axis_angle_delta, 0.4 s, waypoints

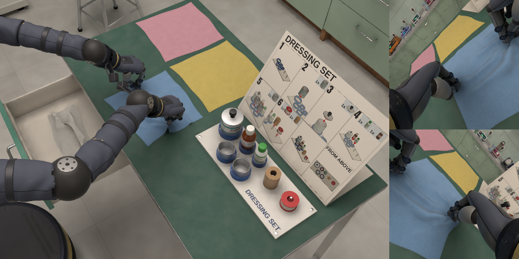R 716 -221 845, 1 1 -100, 99 15 1, 0, tips 15 54 122, 25 49 125, 5 39 121, -10 43 56, -22 42 51. L 717 -36 844, 1 0 -100, -98 18 -1, 0, tips 15 -40 123, 24 -46 124, 5 -41 123, -10 -43 56, -22 -42 51. Base. Camera 303 -891 1895, 35 46 -82, 79 -61 0

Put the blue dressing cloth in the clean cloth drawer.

right position: 0.0 0.0 0.7; thumb: 0.4 2.4 -1.4; index: -0.6 -1.6 -0.8; middle: -0.1 -0.7 -0.4; ring: 0.0 0.0 0.0; little: 0.1 -0.1 0.1
left position: 0.0 0.0 0.7; rotation: 0.36 0.70 0.62 0.1; thumb: 0.3 -2.4 -1.1; index: -0.4 0.9 -0.5; middle: -0.1 0.4 -0.5; ring: 0.0 0.0 0.0; little: 0.0 0.0 0.0
base: 0.0 0.0 0.0
